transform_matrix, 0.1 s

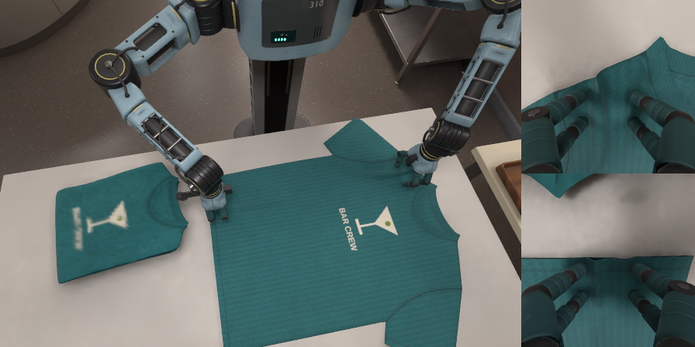R 474 -295 16, 0 0 -100, -100 0 0, 48, tips 19 -31 131, 19 33 131, -19 33 131, -19 -33 131. L 474 295 16, 0 0 -100, 100 0 0, 47, tips 19 31 131, 19 -32 131, -19 -32 131, -19 32 131. Base. Camera 769 -214 852, -41 7 -91, 17 98 -1
right matrix: 0.001 -1.000 0.004 0.474 -1.000 -0.001 0.003 -0.295 -0.003 -0.004 -1.000 0.016; gripper: 0.048; thumb: 0.019 -0.031 0.131; index: 0.019 0.033 0.131; middle: -0.019 0.033 0.131; ring: -0.019 -0.033 0.131
left matrix: 0.001 1.000 0.003 0.474 1.000 -0.001 0.002 0.295 0.002 0.003 -1.000 0.016; gripper: 0.047; thumb: 0.019 0.031 0.131; index: 0.019 -0.032 0.131; middle: -0.019 -0.032 0.131; ring: -0.019 0.032 0.131
base: 0.000 0.000 0.000

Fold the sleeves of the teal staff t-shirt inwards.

right matrix: 0.001 -1.000 0.002 0.474 -1.000 -0.001 0.003 -0.296 -0.003 -0.002 -1.000 0.013; gripper: 0.039; thumb: 0.019 -0.026 0.131; index: 0.019 0.028 0.131; middle: -0.019 0.029 0.131; ring: -0.019 -0.028 0.131
left matrix: 0.001 1.000 0.001 0.475 1.000 -0.001 0.003 0.295 0.003 0.001 -1.000 0.014; gripper: 0.038; thumb: 0.019 0.026 0.131; index: 0.019 -0.027 0.131; middle: -0.019 -0.027 0.131; ring: -0.019 0.027 0.131
